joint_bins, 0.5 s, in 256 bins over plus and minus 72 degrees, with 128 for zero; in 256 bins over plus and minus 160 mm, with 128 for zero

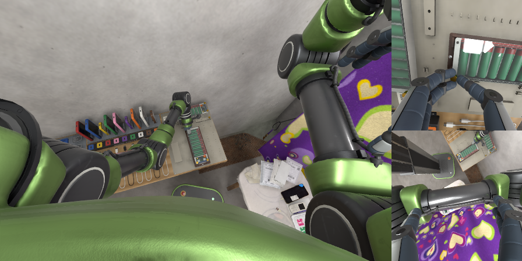R joints -3 76 130 -2 114 2, 271 -206 1622, 0 0 -100, 100 0 0, 126, tips 0 -75 146, 12 74 147, -12 74 147. L joints -7 17 62 23 -112 36, 493 129 902, 0 0 -100, -89 -45 0, 0, tips 0 8 144, 12 -10 146, -12 -7 146. Torso joints 832. Base. Head 10 66. Camera 94 10 1814, 40 7 -91, 17 -99 0

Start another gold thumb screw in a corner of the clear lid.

128 128 128 128 128 128 255 128 128 128 128 128 128 128 128 128 128 128 128 128 128 128 22 128 139 131 128 120 130 128 119 130 128 128 128 128 128 128
